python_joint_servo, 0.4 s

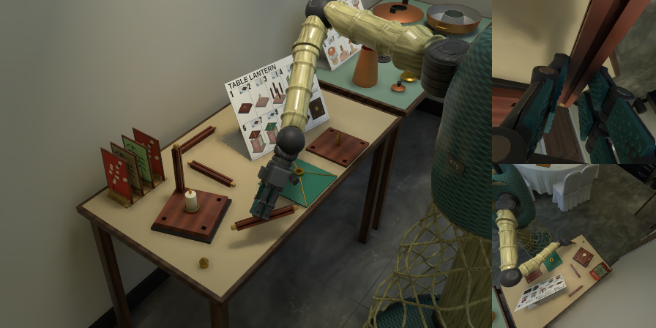R joints 84 84 58 132 29 30 -86, 554 -340 105, 56 32 -77, 13 88 46, 22. Torso joints 734. Base. Camera 1037 708 1222, -30 -72 -63, -92 39 -1
arm.servo_j([1.463, 1.466, 1.020, 2.295, 0.514, 0.526, -1.495])
arm.gripper.move(0.022)
torso.move(0.734)
base.move(0.000, 0.000, 0.000)

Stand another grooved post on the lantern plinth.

arm.servo_j([1.464, 1.486, 1.098, 2.273, 0.589, 0.506, -0.816])
arm.gripper.move(0.000)
